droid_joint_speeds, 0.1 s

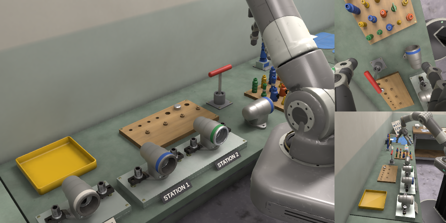R joints 32 43 -54 81 9 88 118, 318 -558 1075, 0 0 -100, -62 78 0, 142, tips 0 -84 176, 30 125 157, 0 81 179, -30 125 157. Torso joints 777. Camera 28 748 1567, 42 -76 -50, -89 -46 -5

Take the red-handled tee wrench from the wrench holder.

[0.06, -0.07, 0.36, -0.02, -0.11, -0.19, -0.94, 0.15, 0.000, 0.015, 0.000, 0.000, 0.000, 0.000, 0.000, 0.000, 0.000, 0.000, 0.000, 0.000, 0.000]
